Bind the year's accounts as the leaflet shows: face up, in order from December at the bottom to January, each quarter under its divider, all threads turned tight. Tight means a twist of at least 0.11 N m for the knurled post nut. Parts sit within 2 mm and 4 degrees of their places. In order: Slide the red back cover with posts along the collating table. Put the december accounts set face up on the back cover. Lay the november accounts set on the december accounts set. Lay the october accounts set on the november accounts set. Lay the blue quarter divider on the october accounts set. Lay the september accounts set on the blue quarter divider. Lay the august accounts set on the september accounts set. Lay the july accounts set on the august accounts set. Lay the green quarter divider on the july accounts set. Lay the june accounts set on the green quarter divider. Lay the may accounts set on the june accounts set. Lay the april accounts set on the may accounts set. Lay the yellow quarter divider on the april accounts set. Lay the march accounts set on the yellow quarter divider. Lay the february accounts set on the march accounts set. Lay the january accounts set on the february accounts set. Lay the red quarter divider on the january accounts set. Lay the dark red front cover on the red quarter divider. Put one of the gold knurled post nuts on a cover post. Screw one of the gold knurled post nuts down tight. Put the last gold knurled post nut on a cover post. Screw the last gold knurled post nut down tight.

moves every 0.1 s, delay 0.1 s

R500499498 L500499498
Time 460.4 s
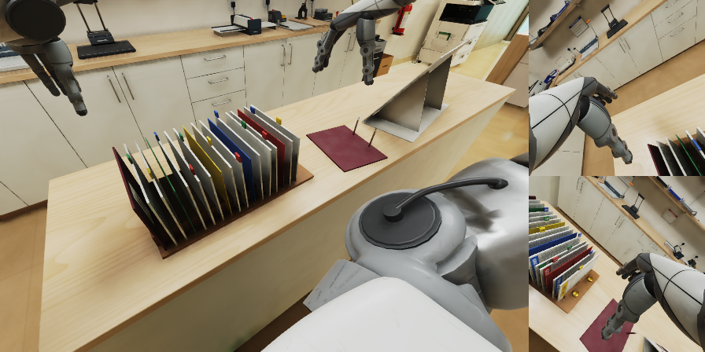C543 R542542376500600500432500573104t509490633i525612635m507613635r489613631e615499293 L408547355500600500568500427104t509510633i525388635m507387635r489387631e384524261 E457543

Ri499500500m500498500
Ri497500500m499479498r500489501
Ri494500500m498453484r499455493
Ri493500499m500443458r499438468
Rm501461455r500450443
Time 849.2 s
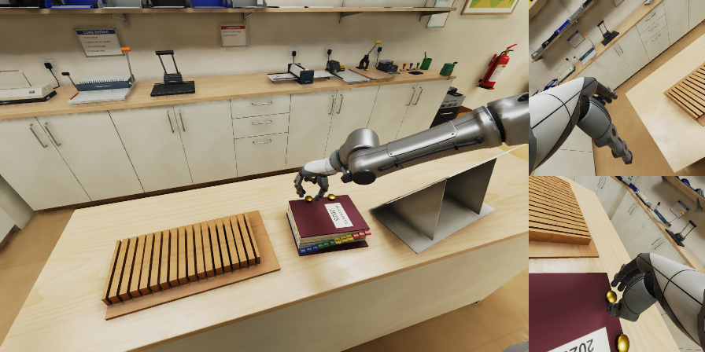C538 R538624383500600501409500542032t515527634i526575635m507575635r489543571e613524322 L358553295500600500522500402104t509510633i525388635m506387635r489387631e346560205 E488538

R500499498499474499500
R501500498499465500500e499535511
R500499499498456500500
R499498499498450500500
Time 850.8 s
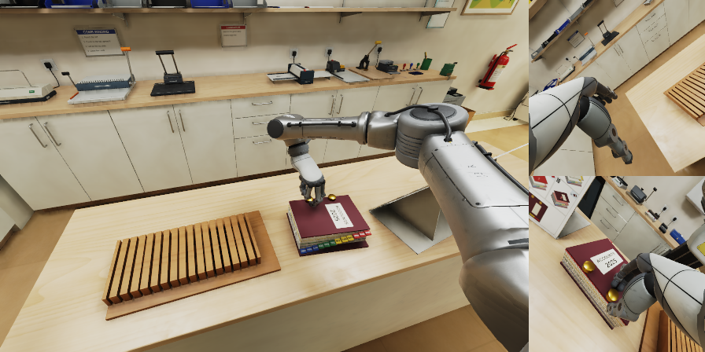C538 R536627382499600499559500419032t515527634i526575635m507575635r489543571e576549344 L358553294500600500522500402104t509510633i525388635m506387635r489387631e346560205 E488538

R502500499501497499500
hold
hold
Rt500502500i500498500m500497500
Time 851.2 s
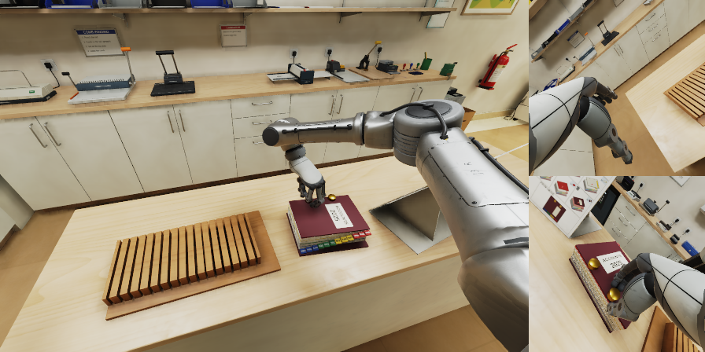C538 R537627382500600500561500421032t515527634i526575635m507575635r489543571e576549344 L358553294500600500521500402104t509510633i525388635m506387635r489387631e346560205 E488538

Rt501505501i500495501m500494501
Rt501508501i500492501m500491501
Rt501504500i500495500m500495500
R501500500t500500499i500494499m500496499
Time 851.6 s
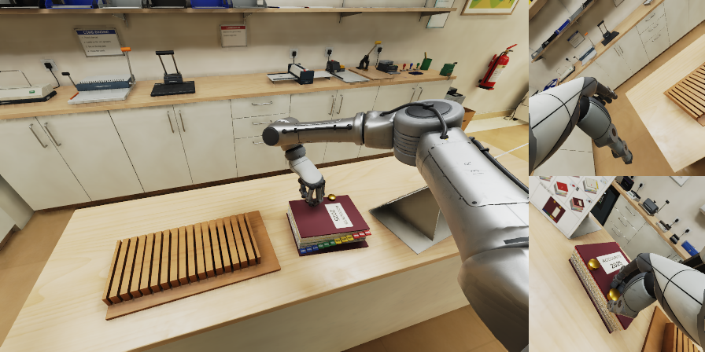C538 R537627382500600500561500421021t515532635i526569636m507568636r489543571e576549344 L358553294500600500521500402104t509510633i525388635m506387635r489387631e346560205 E488538

Rt501506498i499497499m500496498
Rt501514496i499494498m499493497r500500497
Rt502520494i498491497m499490496
R501500499500507500500t502520494i498490497m499489496r500500497
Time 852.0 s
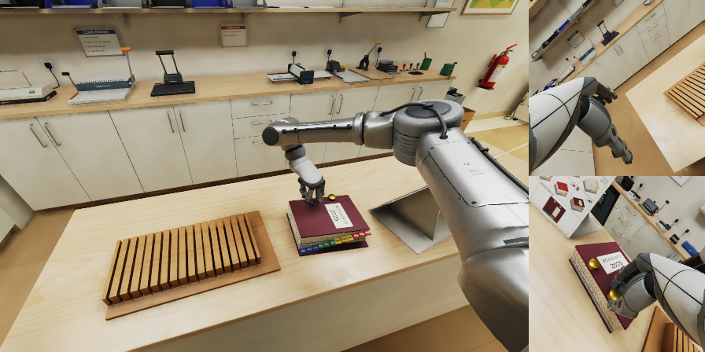C538 R537627383500600500561500421018t516534634i526568635m506567635r489543569e576549344 L358553294500600500521500402104t509510633i525388635m506387635r489387631e346560205 E488538

R501500499500518500500t501519494r500500497
R501500499500531500500t501519494r500500497
R501500499500544501500t501519494r500500497e508503498
R501500499500551501500t501519494r500501497
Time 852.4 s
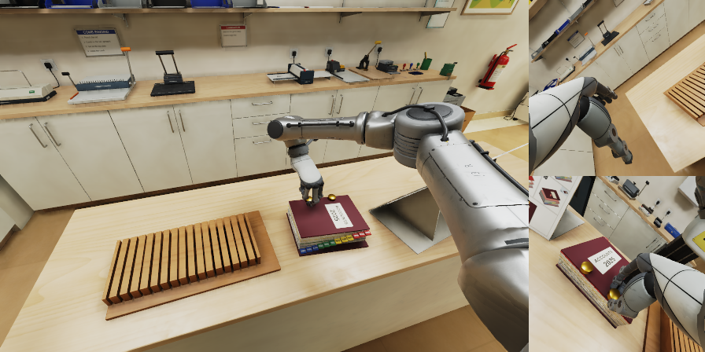C538 R537627382500600500524500403017t516533634i525567635m506566635r489544565e578550343 L358553294500600500521500402104t509510633i525388635m506387635r489387631e346560205 E488538

R501500499500553501500t501520494r500501497e524498492
R501500499500554501500t501520494r500501497
R501500499501555501500t501520494i499491497m500491496
R501500499501554501500t501520493r500501498e542491482
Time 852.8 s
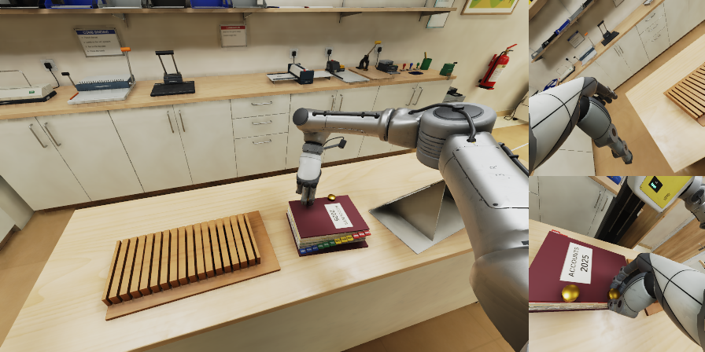C538 R536627383501600500441501419017t516533634i526567635m506566635r489545561e591548339 L358553294500600500521500402104t509510633i525388635m506387635r489387631e346561205 E488538

R501500499500553501500t501520493
R500500499500552501500t501520494r500502499
R500500499501550501500t501520494e535482477
R500500498501548501500t501520494
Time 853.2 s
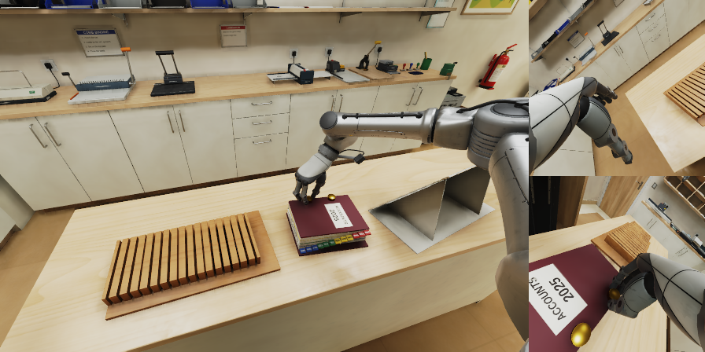C538 R536627383502600500404501471017t516533634i526566635m506566635r489547560e607542330 L358553294500600500521500402104t509510633i525388635m506387635r489387631e346560205 E488538

R500500498501545501500t501520494i498492498e518471482
R500500499501539501500t501520494
R500500499501532501500t501521494e495464494
R500500500502527501500t501521494m500492497
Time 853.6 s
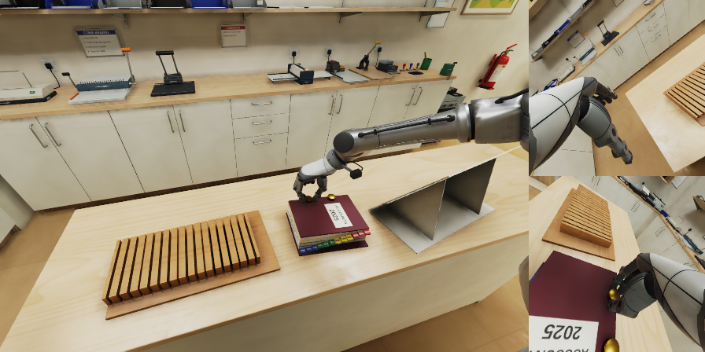C538 R537627383500600499406501533017t516532634i526566635m506566635r489547560e611529325 L358553295500600500521500402104t509510633i525388635m506387635r489387631e346560205 E488538

R501500502502521500500t500521494e479464502
R500500499501514500500t500521493m500493497e491484500
R498501496500510500500t500520493
R499500497500509501500t500520493i499493497
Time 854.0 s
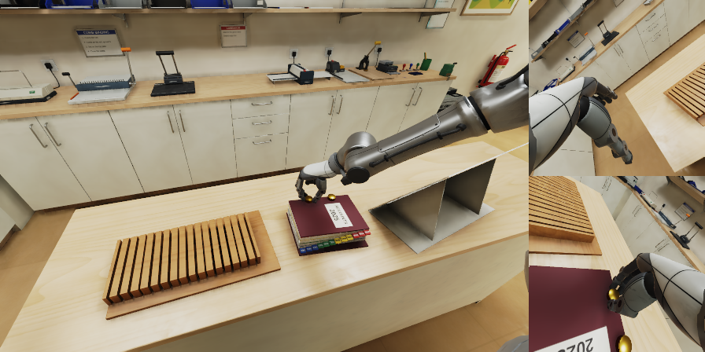C538 R536627383501600499414501551017t516532634i526566635m507565635r489547560e608521324 L358553295500600500521500402104t509510633i525388635m506387635r489387631e346560205 E488538

R501500498501510500500t500520494i499493498
R501500499501510500500t500521493
R500500499501511500500t500521493
R500500499501519500500t500520493i498492497
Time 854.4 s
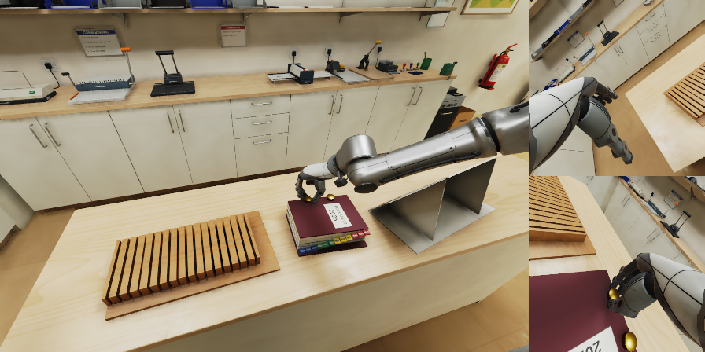C538 R536627383500600499422501563017t516533634i526566635m507566635r489547560e616531321 L358553294500600500521500402104t509510633i525388635m506387635r489387631e346560205 E488538

R500500499501529500500t500521493
R501500499501535500500t500521493e506526500
R500500500501538500500t500520494
R499500500501541500500t500520493
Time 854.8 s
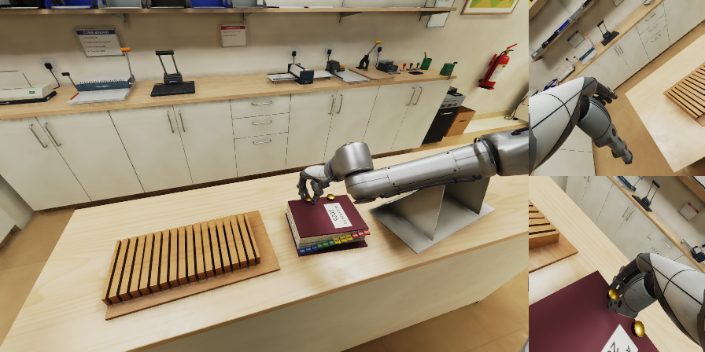C538 R536627383500600499459500591017t516533634i526567635m507566635r489547560e620541321 L358553295500600500521500402104t509510633i525388635m506387635r489387631e346560205 E488538

R499500500500544500500t500520494e479512519
R499500500500547499500t500520494
R499499500500550499500t500520494
R500499500501552498500t500520493e460510528
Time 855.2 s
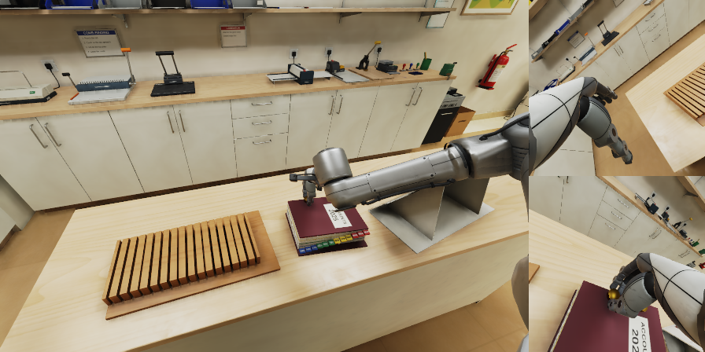C538 R536627383498600499524501597017t516533634i526567635m507565635r489547560e611546329 L358553295500600500521500402104t509510633i525388635m506387635r489387631e346560205 E488538

R500500501500553498500t500520493e455504528
R500499501500553498500t499520493e451502526
R500499501500552498500t499521493
R500499501500545498500t499521493e464505516
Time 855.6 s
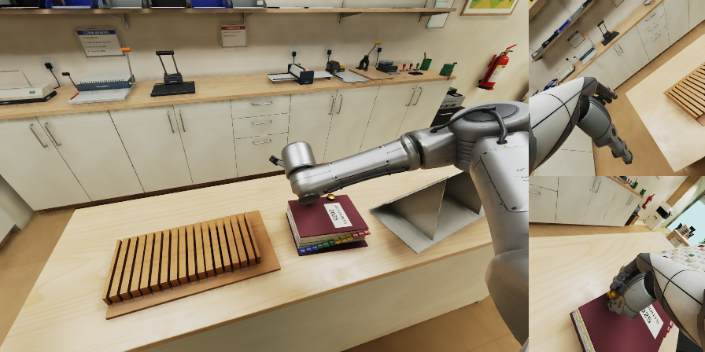C538 R537627383498600500584501554017t516532634i526566635m507565635r489547560e594548338 L358553295500600500522500402104t509510633i525388635m506387635r489387631e346560206 E488538

R501499501500534498500t499521493
R501499500500519498500t499521493
Rt499521493
Rt499520494
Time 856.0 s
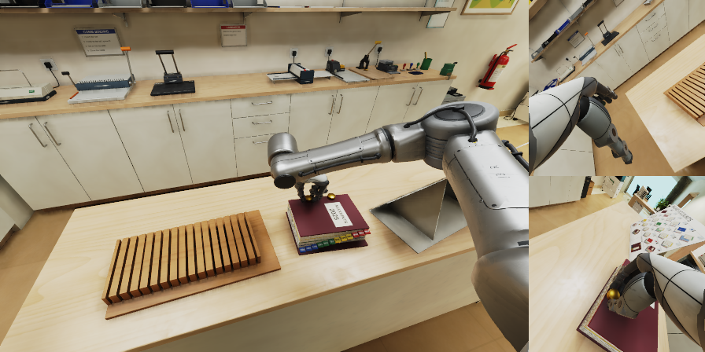C538 R537627382500600500597500524017t516533634i526567635m507566635r489547560e588549341 L358553295500600500522500402104t509510633i525388635m506387635r489387631e346560205 E488538

Rt499520494
Rt498514496i499494499m500496498
Rt498514496
Rt498511497i499495499m500496499
Rt499504499i500498499m500498499
R501498499500499501500t500500499i500500499m500499500
R500495499500490501500t500499500i500501500m500501500
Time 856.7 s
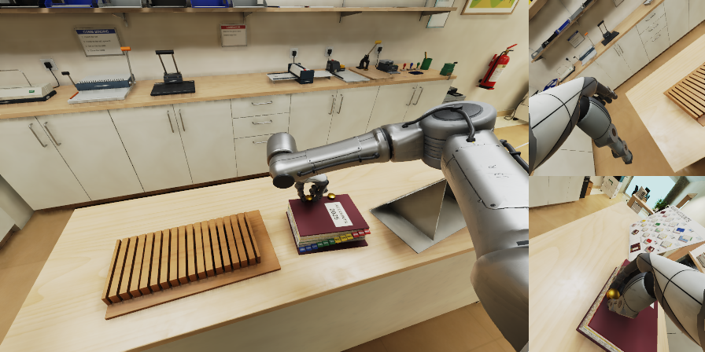C538 R537626382500600500597500525019t516532634i526568635m507567635r489547560e588548341 L358553294500600500521500402104t509510633i525388635m506387635r489387631e346560205 E488538

R499491500500478500500
R500490499500463500500t500499500i500501500m500501499
R500492498500452500500t500498500i500502499m500502499e533488485
R502496498500446500500t499494500i500506500m500507500r500499503e539488480
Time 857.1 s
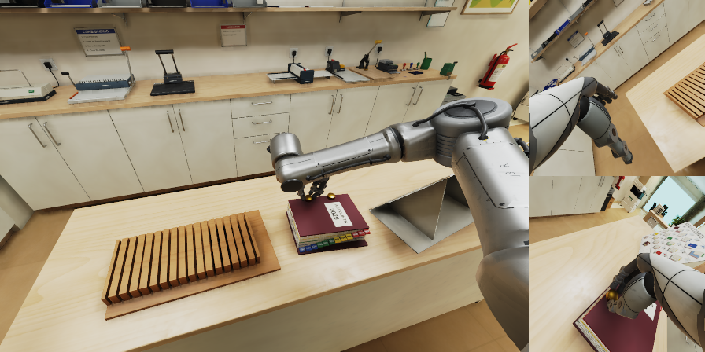C538 R536624383501600500574500567022t515531634i526570635m507569635r489547560e597545337 L358553294500600500521500402104t509510633i525388635m506387635r489387631e346560205 E488538

R502498498500444501500t499495500r500499505e543491475
R503501498500444501500m500504500r500499506
R502500498500446501500r500499506
R502500499500448501500r500498505e533492474
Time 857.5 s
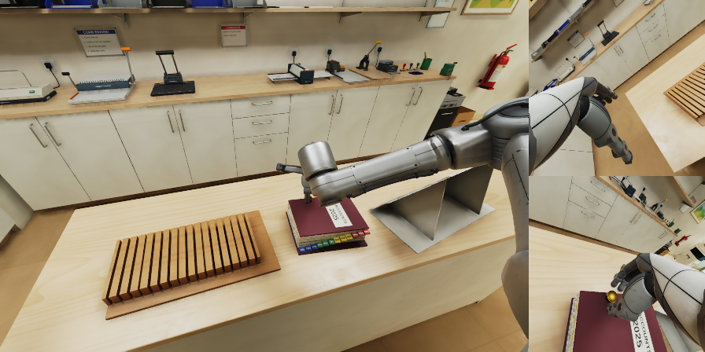C538 R536623383502600500505500600033t515526634i526575636m507575635r489545567e613542326 L358553294500600500521500402104t509510633i525388635m506387635r489387631e346560205 E488538

R502499499500450502500r500498504
R502499499500453502500
R503500499499457502500
R502500500499461502500e494474499
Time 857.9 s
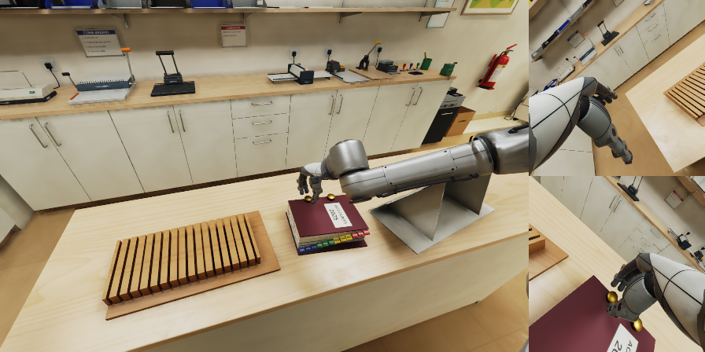C538 R536624382502600500447501585033t515526634i526575636m507575635r489543571e620537320 L358553295500600500521500402104t509510633i525388635m506387635r489387631e346561205 E488538

R501499500499466502500
R501498501500471501500e474462510
R502497502501476500500e477473510
R501498501500480500500e491498507
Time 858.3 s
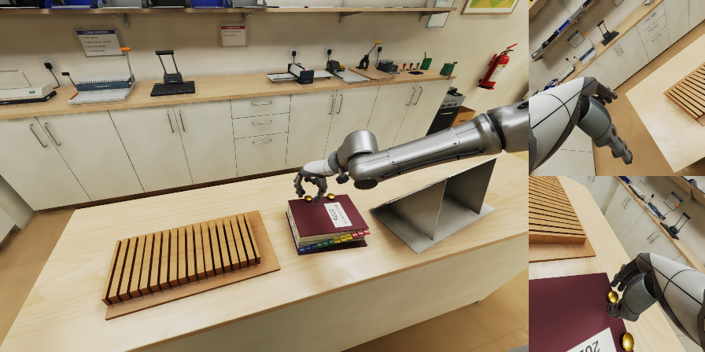C538 R536624383500600500414500551033t515526634i526575636m507575635r489543571e613524322 L358553295500600500522500402104t509510633i525388635m506387635r489387631e346560205 E488538

R500499499499480500500
R501500498499476500500
R502499499499466499500
R501499499499457500500
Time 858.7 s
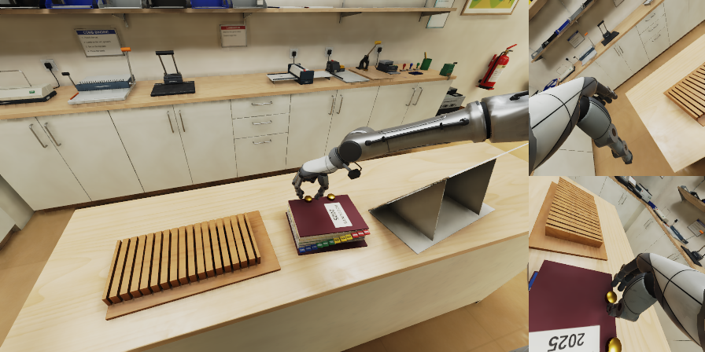C538 R537624383501600501401501514033t515526634i526575636m507575635r489543571e614534324 L358553295500600500521500402104t509510633i525388635m506387635r489387631e346560205 E488538

R499499499499451500500e477533523
R499499500499448500500
R499499500499446500500e457522529
R500500499499445499500
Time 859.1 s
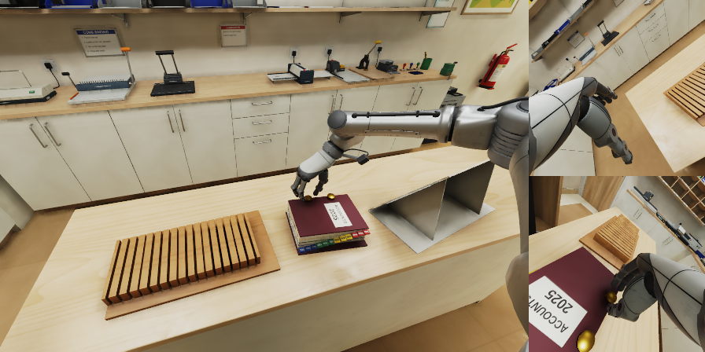C538 R536623383499600501412500452033t515526634i526575636m507575635r489543571e603545333 L358553294500600500522500402104t509510633i525388635m506387635r489387631e346560205 E488538

R500500499499444498500e447514527
R501500499499443498500e447507522
R500499500500443498500
R500501500500443498500e457503513
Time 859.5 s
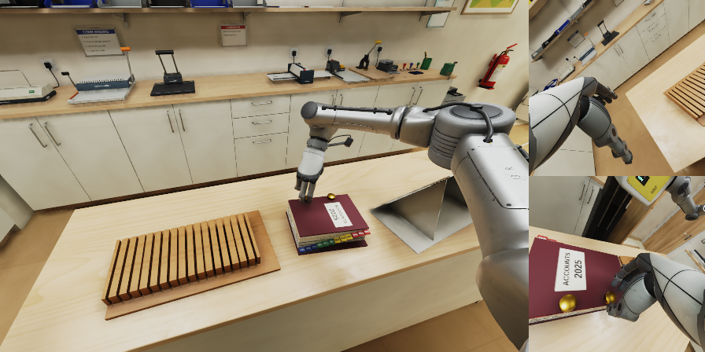C538 R536624383498600500484500401033t515526634i526575636m507575635r489543571e585549341 L358553294500600500521500402104t509510633i525388635m506387635r489387631e346560205 E488538

R500504499500444498500
R501506499501450498500
R502509499501460498500e485504504
R502508500501473498500
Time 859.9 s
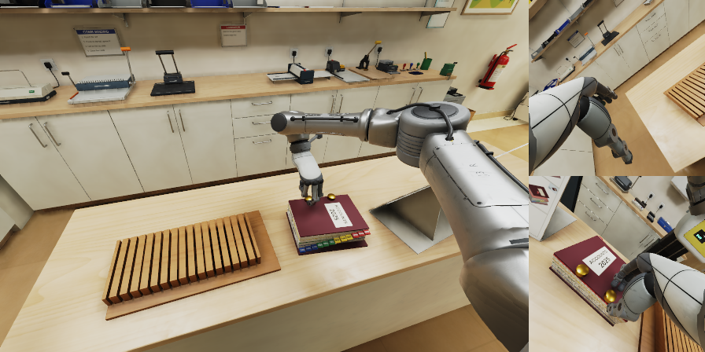C538 R536626383498600499552500414033t515526634i526575636m507575635r489543571e577550344 L358553294500600500521500402104t509510633i525388635m506387635r489387631e346560205 E488538

R501503500501487498500
R501500500
hold
hold
